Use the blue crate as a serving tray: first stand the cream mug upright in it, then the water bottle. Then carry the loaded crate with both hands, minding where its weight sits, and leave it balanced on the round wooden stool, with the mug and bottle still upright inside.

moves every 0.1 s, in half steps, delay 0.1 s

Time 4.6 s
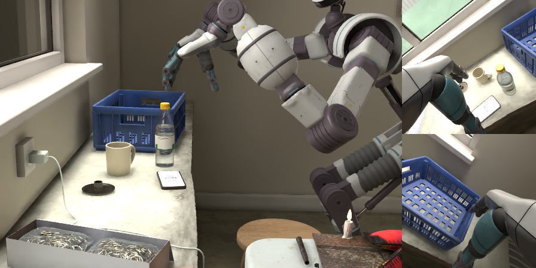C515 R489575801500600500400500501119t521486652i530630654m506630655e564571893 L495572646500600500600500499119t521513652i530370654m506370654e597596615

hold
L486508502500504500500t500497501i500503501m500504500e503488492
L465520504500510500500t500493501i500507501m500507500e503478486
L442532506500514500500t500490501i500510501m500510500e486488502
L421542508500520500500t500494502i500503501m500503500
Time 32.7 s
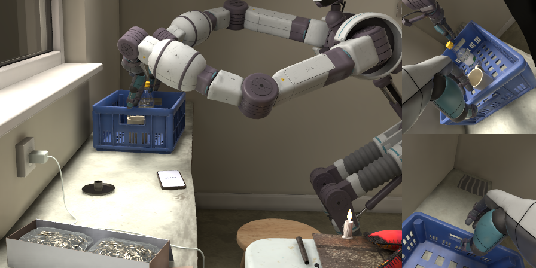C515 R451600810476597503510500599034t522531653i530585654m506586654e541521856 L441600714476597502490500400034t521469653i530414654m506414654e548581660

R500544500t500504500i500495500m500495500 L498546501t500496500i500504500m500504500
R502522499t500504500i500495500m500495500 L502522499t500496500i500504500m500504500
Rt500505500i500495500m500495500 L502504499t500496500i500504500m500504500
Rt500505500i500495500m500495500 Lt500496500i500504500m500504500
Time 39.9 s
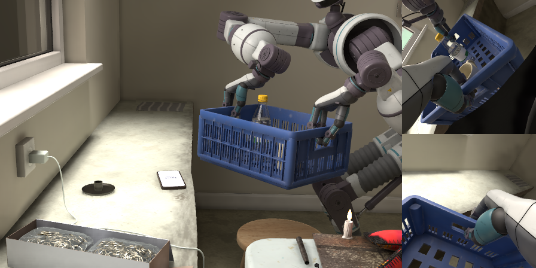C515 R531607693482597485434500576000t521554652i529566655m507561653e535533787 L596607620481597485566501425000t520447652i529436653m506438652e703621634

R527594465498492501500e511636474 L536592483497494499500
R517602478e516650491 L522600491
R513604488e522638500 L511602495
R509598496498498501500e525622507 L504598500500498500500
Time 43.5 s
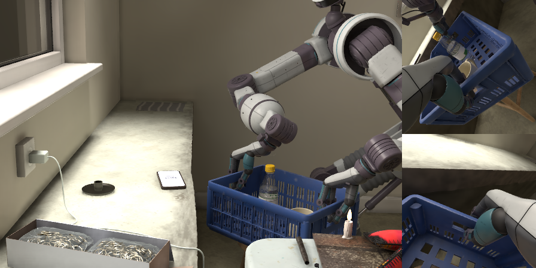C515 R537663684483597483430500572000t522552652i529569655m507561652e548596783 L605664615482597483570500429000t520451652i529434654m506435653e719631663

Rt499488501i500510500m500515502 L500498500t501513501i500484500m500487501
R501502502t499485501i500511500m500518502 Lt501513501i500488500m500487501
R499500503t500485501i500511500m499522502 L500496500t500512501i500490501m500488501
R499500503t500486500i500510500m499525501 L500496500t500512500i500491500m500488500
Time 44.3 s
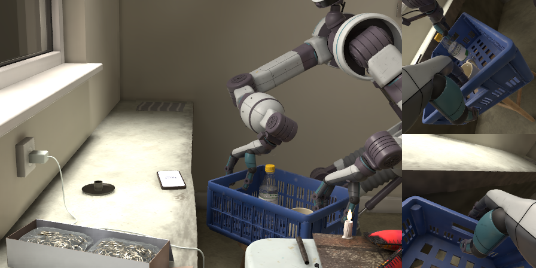C515 R537660684483597483430500572047t521526653i529590654m506597654e547595783 L605661615483597483570500429050t521477653i529407654m506407654e719630662

R497416503e474440500 L501418497e496484469
R485410515e465416510 L509412490e498478464
R473414528e463416526 L517414482e502474462
R464426539e468432539 L523422478e505474465
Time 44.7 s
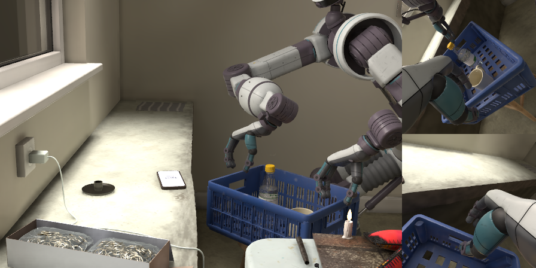C515 R536643685482597483430500572050t521523653i529593654m506594654e542583785 L605644614483597483570500429051t521477653i529407654m506406654e719626656

R459438543e475448545 L526432474e505474470
R467454535 L522450476
R477468522 L516468481
R489484511 L509486490
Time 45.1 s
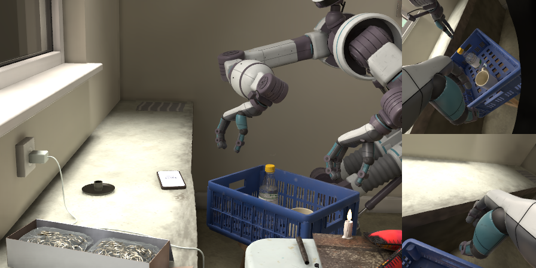C515 R528629693483597483430500572050t521523653i529593654m506594654e536571793 L611629609482597483570500429051t521477653i529407654m506406654e721621650

hold
hold
hold
hold
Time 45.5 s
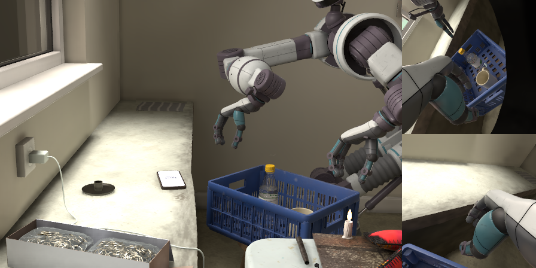C515 R527627695483597483430500572050t521523653i529593654m506594654e536569795 L612627608483597483570500429051t521477653i529407654m506406654e721620649

hold
hold
hold
hold
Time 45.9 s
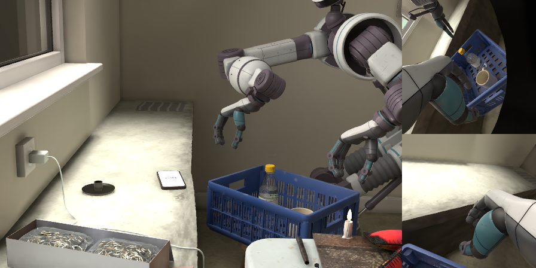C515 R527627695483597483430500572050t521523653i529593654m506594654e536569795 L612627608483597483570500429051t521477653i529407654m506406654e721620649

hold
hold
hold
hold
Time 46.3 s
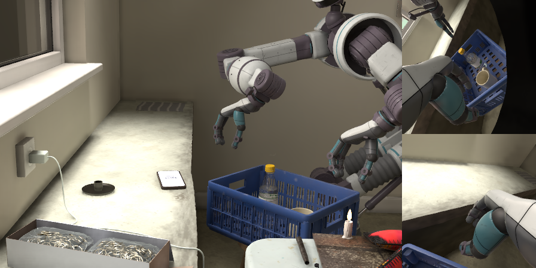C515 R527627695483597483430500572050t521523653i529593654m506594654e536569795 L612627608483597483570500429051t521477653i529407654m506406654e721620649

done
